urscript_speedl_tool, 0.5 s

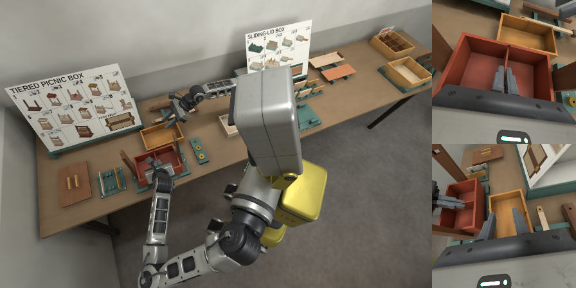R -188 822 565, -71 62 -34, -44 0 90, 36. L -215 884 385, -31 63 71, 92 0 40, 4. Base. Camera 958, 5 87 49, 100 -6 0

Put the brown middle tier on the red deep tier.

speedl(in_tool([-0.002, 0.016, 0.017, 0.00, -0.10, 0.01]), a=5) # right
rq_move(172) # right
speedl(in_tool([0.011, 0.000, -0.023, 0.00, -0.01, 0.01]), a=5) # left
rq_move(215) # left
set_base([0.000, 0.000, 0.000])
